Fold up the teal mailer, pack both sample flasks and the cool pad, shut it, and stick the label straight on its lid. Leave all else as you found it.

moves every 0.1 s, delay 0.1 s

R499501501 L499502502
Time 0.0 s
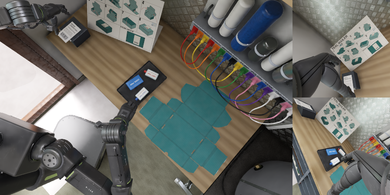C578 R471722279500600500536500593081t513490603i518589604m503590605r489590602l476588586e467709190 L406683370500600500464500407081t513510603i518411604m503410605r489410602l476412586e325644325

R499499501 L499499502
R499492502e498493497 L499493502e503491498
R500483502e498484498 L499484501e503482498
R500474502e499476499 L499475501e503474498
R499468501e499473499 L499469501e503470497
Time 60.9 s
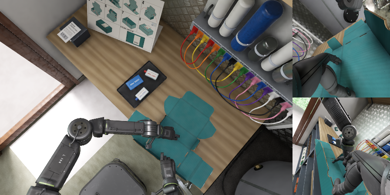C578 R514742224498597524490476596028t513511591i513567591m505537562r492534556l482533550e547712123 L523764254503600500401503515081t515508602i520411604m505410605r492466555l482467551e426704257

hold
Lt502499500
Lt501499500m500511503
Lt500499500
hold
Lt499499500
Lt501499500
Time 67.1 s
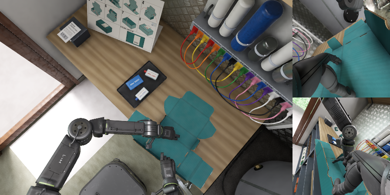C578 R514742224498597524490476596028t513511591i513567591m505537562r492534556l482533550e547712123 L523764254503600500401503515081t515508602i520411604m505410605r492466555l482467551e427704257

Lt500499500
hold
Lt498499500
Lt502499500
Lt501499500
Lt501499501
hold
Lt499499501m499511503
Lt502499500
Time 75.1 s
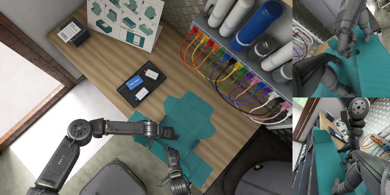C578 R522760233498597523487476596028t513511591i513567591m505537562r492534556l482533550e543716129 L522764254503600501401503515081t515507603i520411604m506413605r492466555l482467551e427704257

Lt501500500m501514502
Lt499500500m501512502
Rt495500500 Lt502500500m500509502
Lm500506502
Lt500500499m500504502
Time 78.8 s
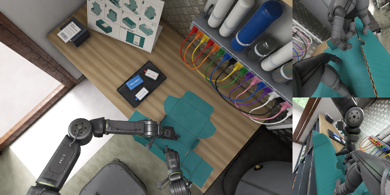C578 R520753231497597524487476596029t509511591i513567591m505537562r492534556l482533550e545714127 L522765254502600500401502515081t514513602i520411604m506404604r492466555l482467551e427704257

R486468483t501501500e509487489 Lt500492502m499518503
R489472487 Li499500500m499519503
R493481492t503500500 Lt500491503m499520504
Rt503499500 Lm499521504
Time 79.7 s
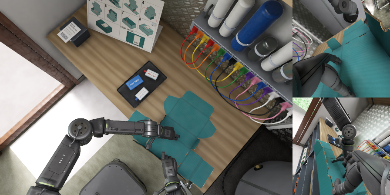C578 R515742225497597524487476596029t513511591i513567591m505537562r492534556l482533550e548710123 L523764254503600500401503515081t513510603i520411604m505412605r492466555l482467551e427704257

Rt501496507i501506509m499501512
Rt502489512i502514513m499512530
Rt502482511i505518510m500538539 Lm499512502
Rt501484505i506511504m501546528 Lt501496501m499510503
Rt498490501i504505500m501538512 Lm499509503
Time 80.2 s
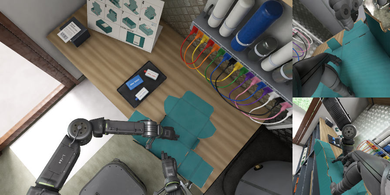C578 R515742225497597524487476596054t515500603i515584605m504549594r492534556l482533550e548710123 L522764254503600500401503515081t512509604i520410604m505416605r492466555l482467551e427704257

Rt498496499i502502499m501521501 Lm499507503
Lt500497500m499506503
Lt500498500m499505503
Rm500501500 Lt500499499m499504502
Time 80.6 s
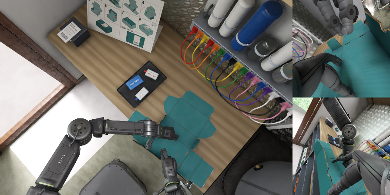C578 R515742225497597524487476596081t513490603i519587605m505589605r492534556l482533550e548710123 L522764254503600500401503515081t513507604i520410604m506416606r492466555l482467551e426704257

Ri501503499 Lm499503502
Lm499502502
Lt501499500m498501501
R501500500 Lt501499501m498499501
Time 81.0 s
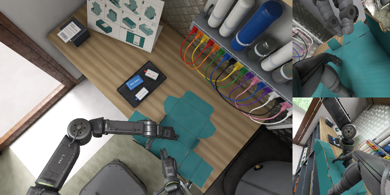C578 R515742225497597524487476596081t513490603i520588605m506590605r492534556l482533550e548710123 L522764254504600500401504515081t513507603i520410604m506416606r492466555l482467551e426704257

R508501486501499500500 Lm498498501
R520502466502497501500 Lm498498501
R530503448502495501500 Lt501500500m498497501
R536503437502494501500 Lm498496501
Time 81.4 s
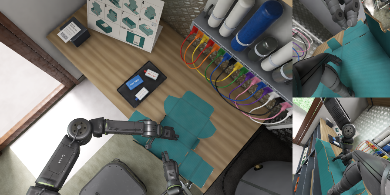C578 R518742220497597525486475596081t513490603i520588605m506590605r492534556l482533550e548709119 L522764254503600500401503516081t513506604i520410604m506415606r492466555l482467551e427704257

R538504433503494501500 Lm498495501
R538504432503494501500 Lm498494501
R538505433503495501500 Lm498493500
R538507434502495501500 Lm498492500
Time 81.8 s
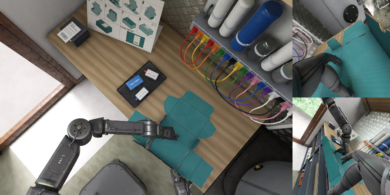C578 R529743200494596528479471594081t513490603i520588605m506590605r492534556l482533550e550700097 L522764254503600500401503515081t513506603i520410604m506415606r492466555l482467551e426704257

R533517448502496501500 Lm497491500
R526532466
R518546485 Lm497490499
R512554497 Lt502501500m498490499
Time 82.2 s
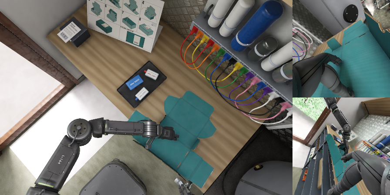C578 R538749184492595530476469592081t513490603i520588605m506590605r492534556l482533550e546692081 L522764254503600501401503515081t513506603i520410604m505414606r492466555l482467551e426704257

R507549501 Lm498490499
R503538502
R506523507 Lm499496500
R513512514e504509516 Lm500498500
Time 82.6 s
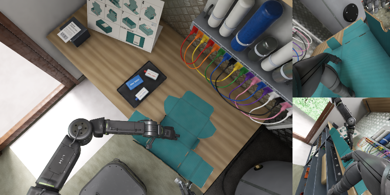C578 R541763184492595530476469592081t513490603i520588605m506590605r492534556l482533550e545699083 L522764254501600501401501515081t514507603i520410604m504405605r492466555l482467551e427704257

R519504524e506510523 Lm500501501
R521500531 Lm501502501
R516497536498501499500 Lm501503501
R508494538494503498500 Lt500499500m501504501
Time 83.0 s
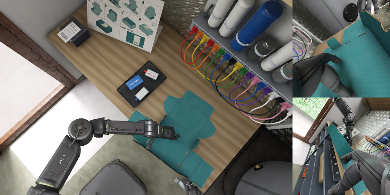C578 R546765191492595530476469592081t513490603i520588605m506589605r492534556l482533550e546702089 L522764254501600501401501515081t514507603i520410604m504405605r492466555l482467551e427704257

R497491536490507497500 Lt500499500m501505501
R488487532488512497500 Lm501506501
R480486527489516497500m499502499 Lm502507502
R475487524493519498500e504500522 Lm502508502
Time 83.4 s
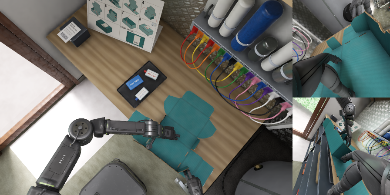C578 R546763201495598520481479596081t513490603i520587605m506589606r492534556l482533550e550701099 L523764254501600501401501515081t514508603i520410604m504405604r492466555l482467551e427703257

R473489521498520499500 Lt499498500
R471492518503519499500i500504498 Lm502509502
R470494513505518500500i501505498 Lm502511503
R471496509506516500500i501505498m500499500
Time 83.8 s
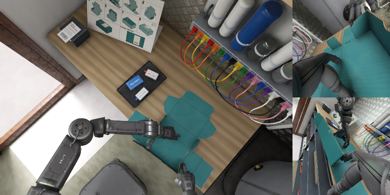C578 R538760207500598517500483598081t513490603i519586605m505590605r492534556l482533550e550703105 L523764254501600501401501515081t514508603i520410604m505405604r492466555l482467551e427704257

R478497506506513500500i501506498 Lt498498500m502513503
R486498503i501506498 Lm502514503
R493499502
Lm502515503
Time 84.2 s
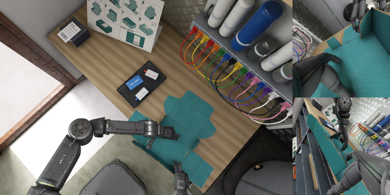C578 R531759209503597522513477596081t513490603i520591603m505589605r492534556l482533550e547710105 L523764254501600500401501514081t514508602i520410604m505406604r492466555l482467551e427704257

Lm502516503
Ri501500500 Lm502517503
Ri501499500 Lt497498500m502517503
Ri501498501 Lm502517503
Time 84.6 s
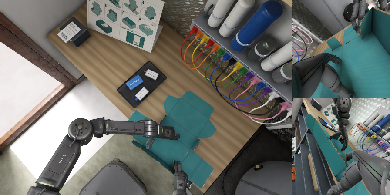C578 R531759209503597523514477596081t513490603i520592603m505589605r492534556l482533550e547711105 L523764254502600500401502514081t514508602i520410604m505408604r492466555l482467551e427704257

hold
Ri501498501
Ri500498501
Rt500507501i500496501m500497500
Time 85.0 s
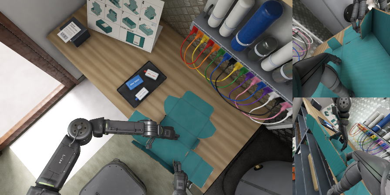C578 R531759209503597523514477596081t513490603i521590604m505589605r492534556l482533550e547711105 L522764254503600500401503515081t513508602i520410604m506415605r492466555l482467551e427704257

R499500501t500513501i499491501m500491500 Lm500508502
R497500502500501500500t500516501i499487501m500487500 Lm500506502
R496499503t500514500i500486500m500487500 Lm499504503
R496499503500502499500t500514500i500487500m500487500 Lm499502503
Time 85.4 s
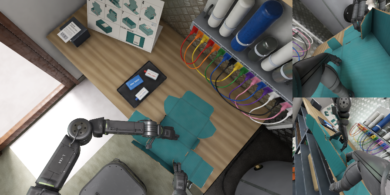C578 R531759209503597523514477596063t513504604i519580605m505578605r492534556l482533550e547711105 L522764254503600500401503515081t512507602i520410604m507417605r492466555l482467551e426704257

R496499503501502499500t500514500i501487500m500488500 Lm499501503
R496499503t500515500i500487500m500488500 Lt501502501m499500502
R496499503501502500500i500488500m500489500 Lt501503501m499499502
R496499503500501500500t500503500i500501500m500489500 Lt502503500m499498501
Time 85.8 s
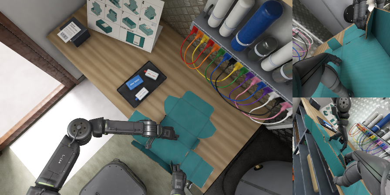C578 R529758210504597524516476596030t513521604i520565605m505563605r492534556l482533550e546712106 L522764254504600500401503515081t511508603i520410604m506416606r492466555l482467551e426704257

R496499504t500502500m500496500 Lt502503499m499496501
R496499505t500502500i500505500m500496500 Lm499495501
R497499505t500502499i500496500m501500500l500500499 Lm498494501
R498499505t500507498i500491500m500497499r500500498l500500498 Lm498493501
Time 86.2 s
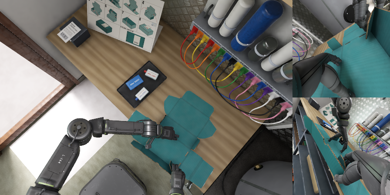C578 R528758211505597524517476596025t513524604i520568605m505555605r492534556l482533550e546713107 L522764254503600500401503515081t513510603i520410604m506416606r492466555l482467551e426704257

R498498504t501510497i500491499m500496498l501500498 Lt500499501m498492501
R500498504t501505498i500497499m500499499r500500497l501500498 Lt500498501m498491501
Rt501505499i500497500m500499500l501500498 Lt501497501m498491500
R502499503i500498500r500500498l500500498 Lt501497501m498490500
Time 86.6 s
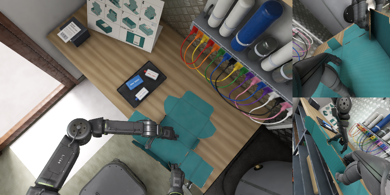C578 R528757212505597524517476596015t513529603i520561605m505553604r492534553l482533548e546714109 L522764254503600500401503515081t513510603i520410604m506415606r492466555l482467551e426704257

Rt500503500r500500498l500500498 Lm498489499
R502499502t500504499i500498499m500498500r500500498l500500498 Lm498488499
R502498502i500497500r500500498 Lt500497501m498488499
R502498502t500505499r500500498l500501498 Lt500497500m498490499
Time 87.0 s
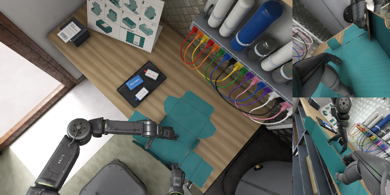C578 R528757213505597524517476596014t513529603i520559605m505552604r492534551l482533546e546714109 L522764254503600500401503515081t513509604i520410604m505410606r492466555l482467551e426704257

R501498502t500506499m500499500r500501498
R501498502t500509497i500497499m500498499
R501498502t500511496i500497499r500501499l500501499 Lm500499500
R501498502t500512496i500496499m500497499r500501499 Lm500501501
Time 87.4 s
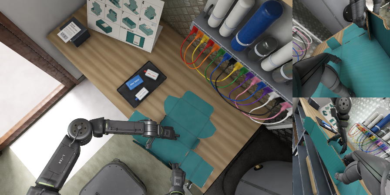C578 R528757213504597523517476596012t514529604i520557605m505550603r492535549l482534544e546713109 L522764254501600500401501515081t514510603i520410604m504403604r492466555l482467551e427704257

R501498502t500514495 Lm500502501
R501498502t500515494i499496499m500497499r500501499 Lt499497500m500504501
Rt500513495m500499500 Lm501505501
R500498501t499510496m500499500 Lm501506502
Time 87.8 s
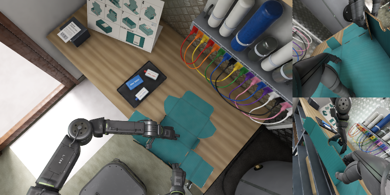C578 R529756214504597523517476596007t514531603i519555605m505547602r492536547l482535543e546713110 L522764254501600501401501515081t514510603i520410604m504404604r492466555l482467551e427704257

Rt499506498i500498500m500500501 Lt499496501m501507503
Rt499504499i501499500m500501501 Lm501509503
Rt499502500i501500500 Lt498495501i499501500m501510503
Rt498501500m500502501 Lt498495501m501511503
Rt498500500r500499501l500499501 Lm501512503
Rt499500500i500501500m500502501r500499503l501499502 Lm501513503
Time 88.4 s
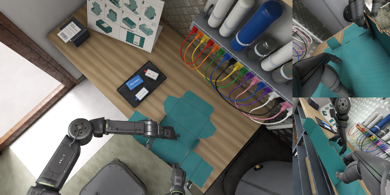C578 R529756214505597524517476596009t513531604i520556605m505548604r492536547l482535543e546713110 L522764254502600500401502515081t513511602i520411604m505405604r492466555l482467551e427704257

Rt499499500l501499503 Lm502514503
Rr500499503 Lm502515503
Rr500499503l500499502 Lt497496501m502516503
Rm500501500r500500502 Lm502517503
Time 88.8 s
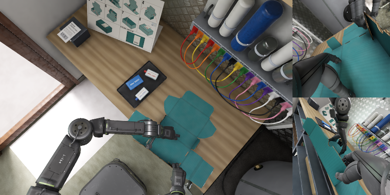C578 R529756214505597524517476596011t513530604i520557605m505549605r492534551l482534546e546713110 L522764254502600500401502515081t513511602i519411604m505405604r492466555l482467551e427704257

R500500501r500501500 Lm501518503
R501499502t501500500r500501499l500501499 Lt497495501m502519503
R501494503t500499500i500501500m500501500r500500499 Lm502519503
R502488504t500498500i500502500m500502500 Lm502520503
R502478504t499498500i500503500m500503500 Lm501520502
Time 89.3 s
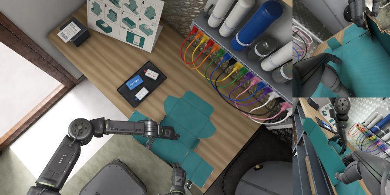C578 R529756214505597524517476596013t513529604i520557605m505550605r492535550l482534546e546713110 L523764254502600500401502514081t513511603i519411604m505407604r492466555l482467551e427704257

R502469505t500495500i500505500m500505500
R503462505t499488500i500512500m500512500r500500502l500500501e510480506
R504458505t499480500i500518500m500516501r500499504 Lm501516502
R520468505496503501500t500478499i500516500m500517501l500500501
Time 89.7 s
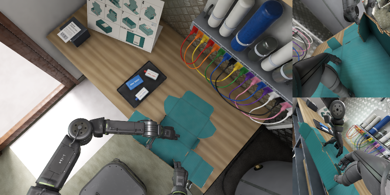C578 R530748215504597524517476596028t513521604i520564605m505557605r492535551l482534546e548709111 L523764254503600500401502515081t512510603i519411604m505413604r492466555l482467551e427704257

R540482504490507503500t500488500i500507500r500499503l500499503 Lm501513503
R558494504486510505500t500497500i500499500 Lm501510503
R567501504483512505500i500496500 Lt499497500m501509503
R570503504483512505500 Lm501507503
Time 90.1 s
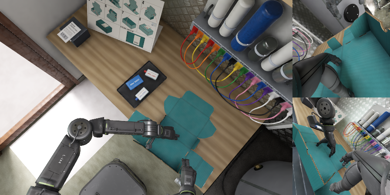C578 R539740216503599516522484596061t512502604i520578605m505574606r492533555l482533549e551703114 L523764254503600501401503515081t511508603i519411604m506416605r492466555l482467551e427704257

R571505504482513505500i500498500 Lm501506502
R567513504484512505500 Lt501499500m501504502
R560525504486510504500 Lt501499500m501503502
R544541504490507503500 L497508499499500502500t501499501m501502502
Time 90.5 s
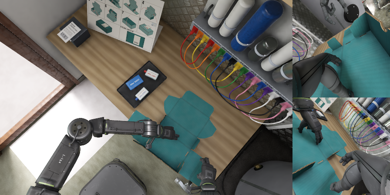C578 R561742217498600498535503594058t512503605i520575605m505574606r492533555l482533549e553698121 L522764254503600501401503515081t511507603i519411604m506416606r492466555l482467551e426704257

R527555504 L497506499499500500500t502499501m500501502
R513555502 L496504499499500498500m500500502
R504545500499501499500e493515509 L496503499499500496500m500499501
R498531497 L496502499499500495500t503500500m500497500
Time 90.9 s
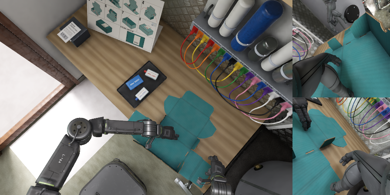C578 R572755218494599489540512591058t512503605i520575605m505574606r492533555l482533549e550702128 L522764254504600500401504515080t511507603i519411604m506416607r492466555l482467551e425704257

R494518494 L496501499499500494500m500496499
R491510490 Lt504500500m500496498
R489504486 Lm500497498
R488502483 L498502499t505501500
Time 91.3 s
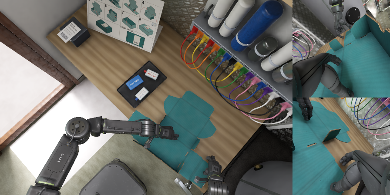C578 R571763217495599489541512591059t512503605i520575605m505575605r492533555l482533549e550704127 L522763254509600499401509515081t511506603i519411604m506413607r492466555l482467551e423704258

R488502482 Lt505501500
R489502482m500499500 Lt505501500
R489502483
R490502484
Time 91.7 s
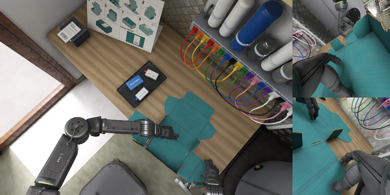C578 R568763212495599490541511591059t512503605i520575605m505576605r492533555l482533549e550704122 L522763255510600499402510515081t513507603i519411604m506411605r492466555l482467551e423705258

R490502486
R492502488
R494502491i500498500
R498500496 L499504499500500501500t501499500
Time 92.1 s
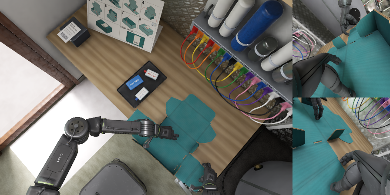C578 R565763208495599490541511591060t512504605i520576605m505575605r492533555l482533549e550704117 L522763254510600499402510515081t515508603i519411604m506411605r492466555l482467551e423705258

R502497502m500498500 L500507499500500504500t500498500
R506486506i500497501 L501509499501500507500
R508473508 L501511499501500508500t499498501
R506472507i500500501 L500510499501500506500
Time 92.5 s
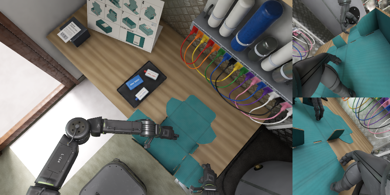C578 R565763207495599489541512591058t512504605i520574605m505574605r492533555l482533549e551704117 L522764254506600499401506515081t515508603i519411604m506411605r492466555l482467551e424704258

R503480505i500501500m500501500 Lt499497501
Ri500501499 Lm500499501
Lt498498500
hold
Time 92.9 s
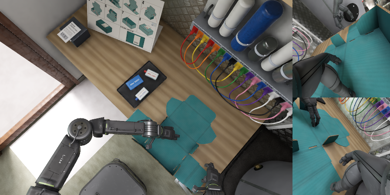C578 R567756209495599489541512591058t512504605i520574606m505575605r492533555l482533549e551702119 L522764254502600500401502514081t515509603i519411604m506410604r492466555l482467551e427704257

Lt498498500m499500502
R500500500
Lt497497500
Lt497497501
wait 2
Lt497497500
hold
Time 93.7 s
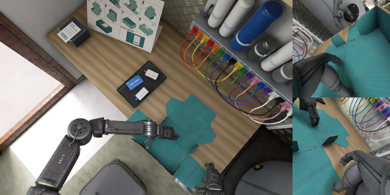C578 R567755209495599489541512591058t512504605i520574605m505575605r492533555l482533549e551702119 L522764254502600500401502514081t514509603i519411604m505411605r492466555l482467551e426704257

Lt496497500m499499502
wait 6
Lm499499500
hold
hold
hold
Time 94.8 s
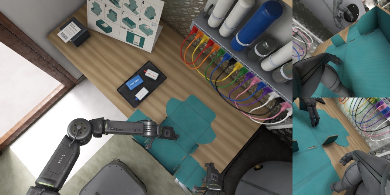C578 R567755209495599489541512591058t512504605i520574605m505575605r492533555l482533549e551702119 L522764254502600500401502514081t513508603i519411604m505411605r492466555l482467551e426704257

hold
hold
Lm500498501
hold
Lt498498500
hold
hold
hold
hold
hold
hold
hold
Lm499499501
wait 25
Lm499498501
Lm499498502
hold
hold
Lt499499500
hold
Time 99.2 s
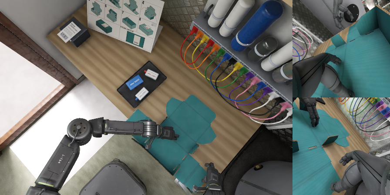C578 R567755209495599489541512591058t512504605i520574605m505575605r492533555l482533549e552702119 L522764254503600500401503514081t513508603i519411604m505410606r492466555l482467551e426704257

R499500498501497500500 Lm498498500
R497499493505490499500
R494498487508484499500
R492497483511479499500
R491497481511477499500
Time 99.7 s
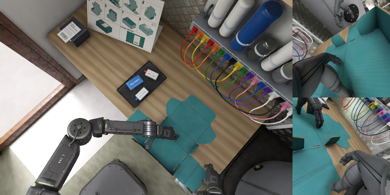C578 R566755207497600493531507595058t512504605i520574605m505575605r492533555l482533549e552701115 L522764254503600500401503515081t513508603i519411604m505410606r492466555l482467551e426704257

R491497481512476500500 Lm499498500
R491497481512476500500
R492497481512476500500
R492497481512476499500
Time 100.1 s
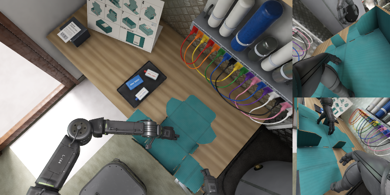C578 R563754201498600505506495600058t512504605i520574605m505575605r492533555l482533549e551701105 L522764254502600500401502515081t513508603i519411604m505410605r492466555l482467551e426704257

R492497481512476499500 Lt500498501
R492497481512476499500
R492497481512476500500
R492497482512476500500
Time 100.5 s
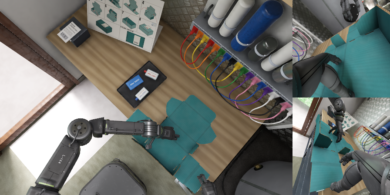C578 R560753196496598517481483597058t512504605i520574605m505575605r492533555l482533549e550701097 L522764254502600500401502514081t513508603i519411604m505411605r492466555l482467551e426704257

R492497482513475500500 Lm499497501
R491499482513475499500e495505490
R491502482513475499500
R492515484511479499500
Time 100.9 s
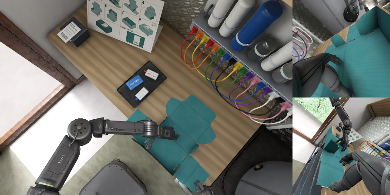C578 R558752190491596528457471585058t512504605i520574605m505575605r492533555l482533549e548702093 L522764254502600500401502515081t513508603i519411604m505411605r492466555l482467551e426704257

R495536490507485500500 Lt501499500
R497546495
R499537498
R499521499
